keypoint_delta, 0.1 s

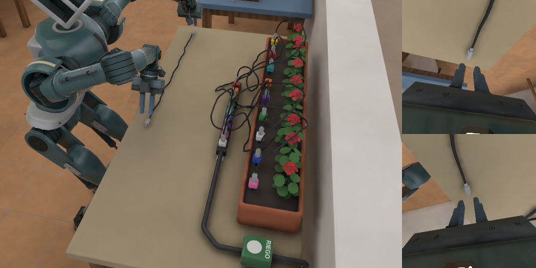R -201 940 1076, -11 88 -46, 97 0 -24, 22. L -43 937 1720, 8 88 47, -98 0 17, 22. Base. Camera 1000, 0 70 71, 100 0 0

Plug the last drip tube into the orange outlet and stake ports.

R500503500 L500504500501499500501499500 B500500500
